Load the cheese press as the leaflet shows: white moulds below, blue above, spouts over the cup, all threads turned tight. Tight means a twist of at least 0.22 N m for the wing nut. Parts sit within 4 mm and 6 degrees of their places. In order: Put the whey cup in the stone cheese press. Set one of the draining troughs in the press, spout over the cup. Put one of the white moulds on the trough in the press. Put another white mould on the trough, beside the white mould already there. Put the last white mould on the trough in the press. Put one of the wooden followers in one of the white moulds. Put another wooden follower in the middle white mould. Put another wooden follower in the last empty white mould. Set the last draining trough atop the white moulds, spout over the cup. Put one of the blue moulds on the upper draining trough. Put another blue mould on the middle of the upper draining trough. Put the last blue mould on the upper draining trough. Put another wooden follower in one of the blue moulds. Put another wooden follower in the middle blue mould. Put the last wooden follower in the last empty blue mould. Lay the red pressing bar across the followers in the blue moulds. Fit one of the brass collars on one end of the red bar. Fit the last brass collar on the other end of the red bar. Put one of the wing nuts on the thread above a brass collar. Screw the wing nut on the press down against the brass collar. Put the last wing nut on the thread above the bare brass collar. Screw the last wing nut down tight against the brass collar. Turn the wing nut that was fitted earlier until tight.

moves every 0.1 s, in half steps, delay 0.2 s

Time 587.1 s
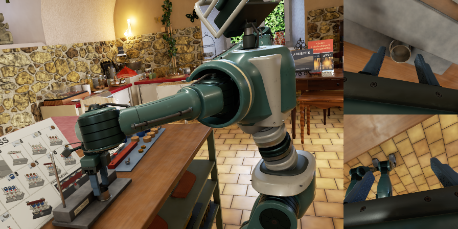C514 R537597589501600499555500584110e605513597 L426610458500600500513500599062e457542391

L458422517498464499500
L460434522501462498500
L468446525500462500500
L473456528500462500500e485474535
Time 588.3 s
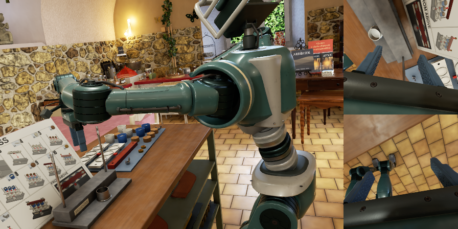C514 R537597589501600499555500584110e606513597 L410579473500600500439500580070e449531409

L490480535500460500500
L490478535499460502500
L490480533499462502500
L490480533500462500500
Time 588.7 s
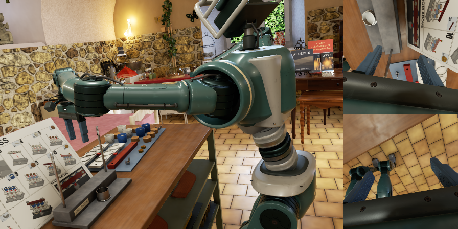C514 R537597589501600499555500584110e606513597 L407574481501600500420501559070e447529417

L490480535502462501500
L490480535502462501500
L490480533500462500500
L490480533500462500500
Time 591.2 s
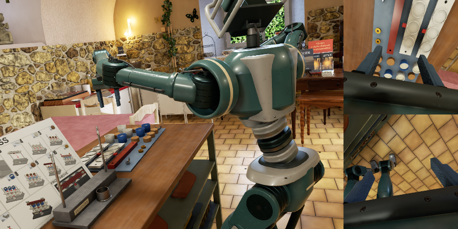C514 R576597606500600499576500565110e643513595 L422564557500600499403500523070e448523487

hold
hold
hold
hold
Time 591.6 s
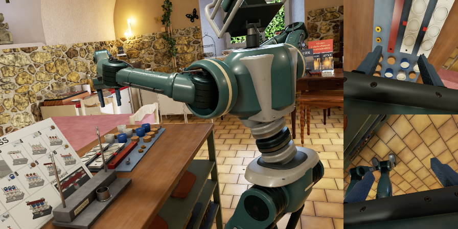C514 R576597606501600499576500565110e645513594 L421564557500600500403500524070e448523489

hold
L497518503
L493540506
L489562511
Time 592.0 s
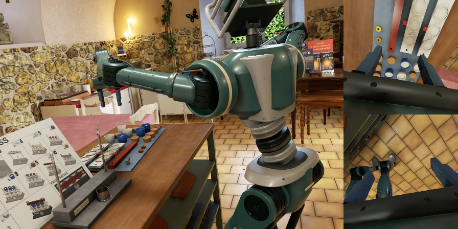C514 R576597606501600499576500565110e645513594 L421564557500600500403500524070e448523489

L486576512
L486588513
L483592515
L483594515
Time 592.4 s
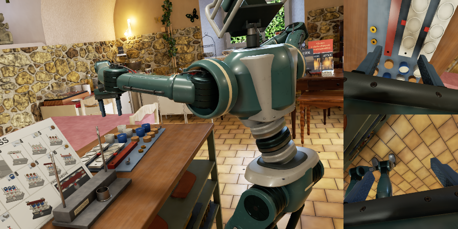C514 R576597606501600499576500565110e645513594 L419578560500600500403500524070e447528490

L485590515
L486584513
L486570512
L490550509
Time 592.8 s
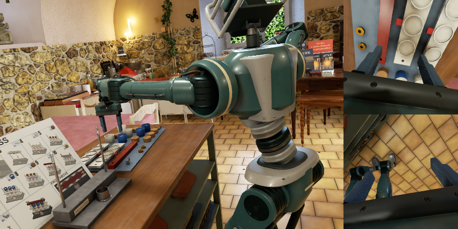C514 R576597606501600499576500565110e645513594 L416595562500600499403501524070e448538495

L496532505
L497516501
hold
hold
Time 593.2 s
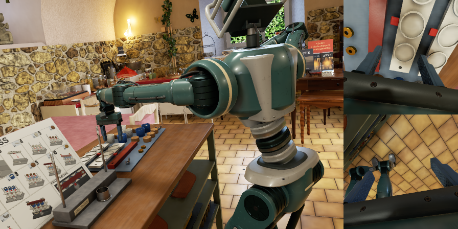C514 R576597606501600499576500565110e645513594 L414606564500600500403500524070e450544499

hold
L494502489
L488506473
L479510456
L476514449502498501500
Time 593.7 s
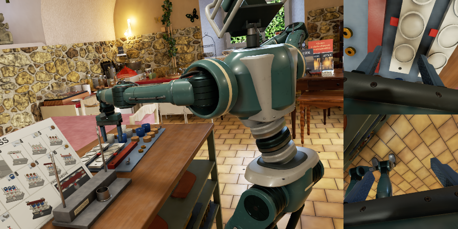C514 R576597606501600499576500565110e645513594 L414607563500600500403500524070e450544498

L473520441
L474526439
L481534457
L494536484
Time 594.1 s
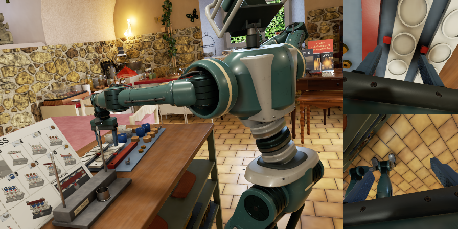C514 R576597606501600499576500565110e645513594 L409610553500600500403500523070e445545488

L501534498
L500526500
L500518500
L499512502
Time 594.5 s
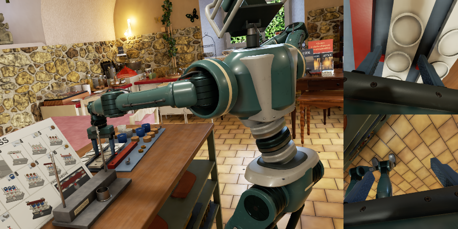C514 R576597606501600499576500565110e645513594 L407617548500600500403500523070e444548483

hold
hold
hold
L500500500500500500479
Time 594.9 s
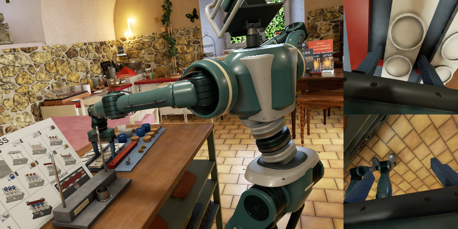C514 R576597606501600499576500565110e645513594 L407620548500600500403500523070e444549484

hold
hold
hold
hold
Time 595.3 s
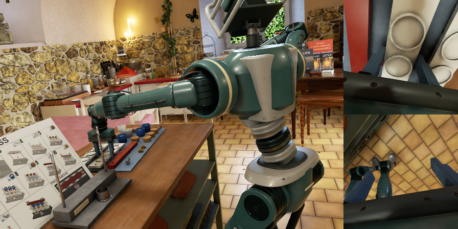C514 R576597606501600499576500565110e645513594 L407620548500600500403500523058e444549484

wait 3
L501478498
L501452498
L499426502
L502412501
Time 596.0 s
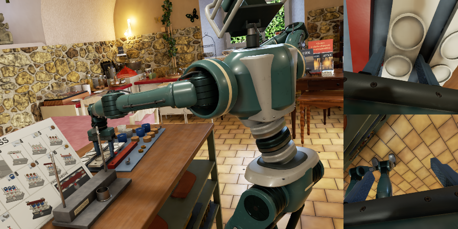C514 R576597606501600499576500565110e645513594 L407617547500600500403500523058e444549484

L500398500
L500392500
L500388500
L500388500
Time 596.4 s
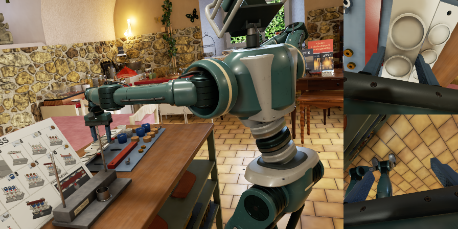C514 R576597606501600499576500565110e645513594 L407598547500600500403500523058e443541482

L500388500
L500390500e513446516
L500390500e517446522
L505394498e518450519
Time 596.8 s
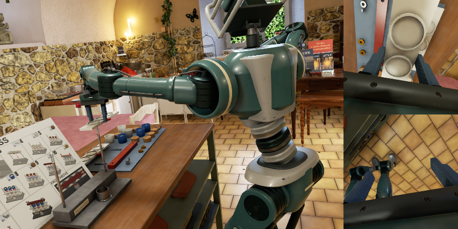C514 R576597606501600499576500565110e645513594 L407575547500600500403500523058e444531482

L523410482e505460487
L543426466e495466450
L554458454
L557484453
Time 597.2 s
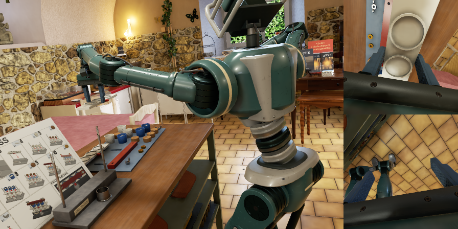C514 R576597606501600499576500565110e644513594 L410555545500600500403499523058e447521484

L550500458
L539502469
L523502482
hold
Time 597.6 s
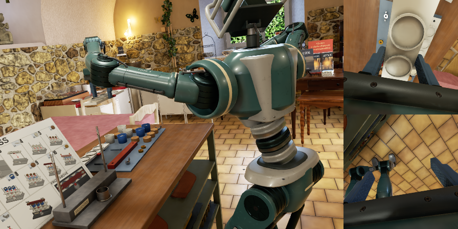C514 R576597606501600499576500565110e645513594 L420551536499600501403499523058e444519470

L502500501
hold
hold
hold
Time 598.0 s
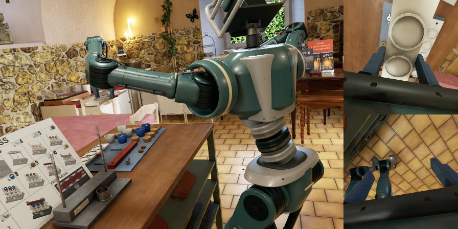C514 R576597606501600499576500565110e645513594 L422551535500600500403500523058e443519467

B496499503
B484497511
B468493522
B455489531
B448486536
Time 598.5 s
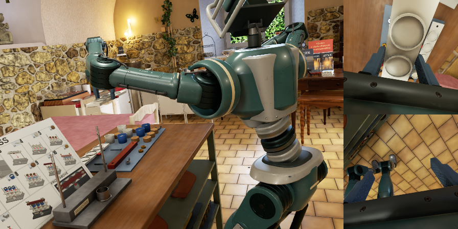C514 R576597605501600499575500566110e645513594 L423552533500600500402500522058e445519464

B449487535
L499500502 B457489530
B471493521
B487497509
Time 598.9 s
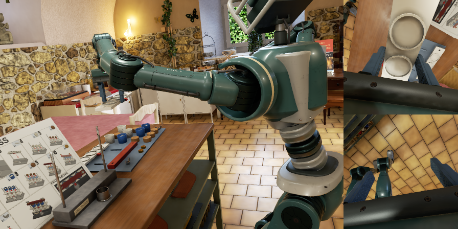C514 R583597592501600499568500573110e651513589 L439551503500600501401500511058e465519440

hold
hold
hold
hold
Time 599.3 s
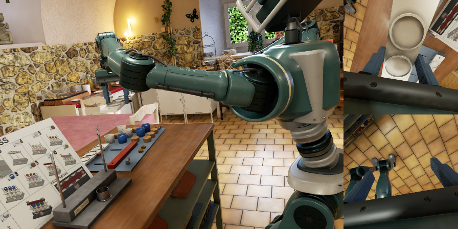C514 R585597589501600499566500575110e654513587 L443551496500600500400500509058e474519431

hold
hold
L485504483500502500500
L471510461500506500500
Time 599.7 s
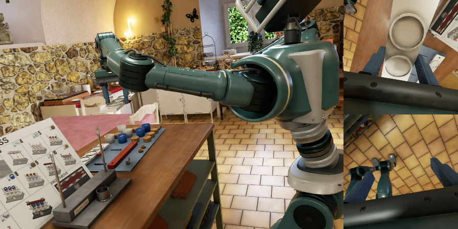C514 R585597589501600499566500575110e654513587 L443551496500600500400500509058e473519432

L455518442500510500500
L443524430500512500500
L436526421500512500500
L432528415500514500500
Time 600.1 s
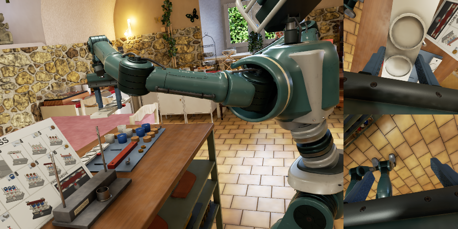C514 R585597589501600499566500575110e654513587 L436554488500600500401500514058e473521428

L431526412500514500500
L432526415499514502500
L440524422499512502500
L449520435499510502500
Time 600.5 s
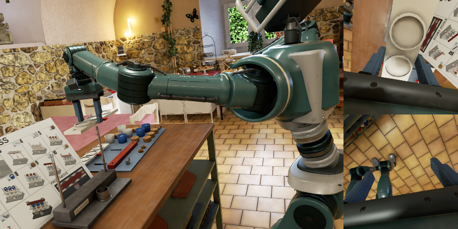C514 R585597589501600499566500575110e654513587 L422560470501600501403500524058e473525420

L463514454500508500500
L477508473500506500500
L488504486
hold
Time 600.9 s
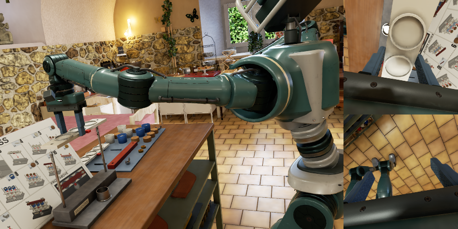C514 R585597589501600499566500575110e654513587 L412564458500600501405500531058e473527418

hold
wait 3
L499498502
hold
L501498503
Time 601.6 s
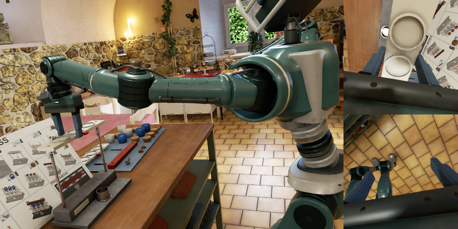C514 R585597589501600499566500575110e654513587 L411564456500600500405500531058e473528418

hold
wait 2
L500500500
L498504499
L498508499
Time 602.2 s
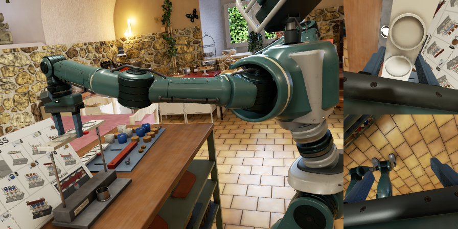C514 R585597589501600499566500575110e654513587 L411564457500600500405500531058e473528419

L500510500
L502510501
L500508500
L500506500
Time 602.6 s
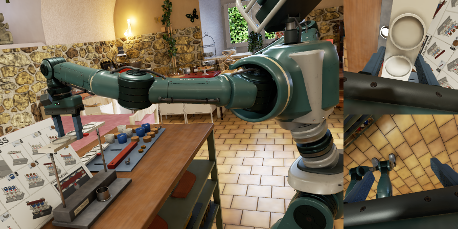C514 R585597589501600499566500575110e654513587 L411566457500600500405500531058e473528418

L500504500
L500504500
hold
hold
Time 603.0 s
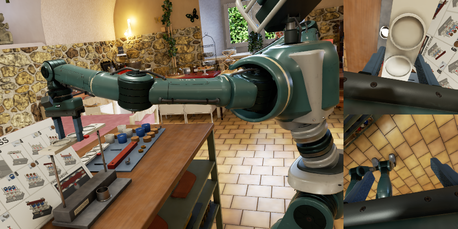C514 R585597589501600499566500575110e654513587 L411567457500600500405500531058e473529418

hold
L502514501
L502530501
L500548500
L498558499
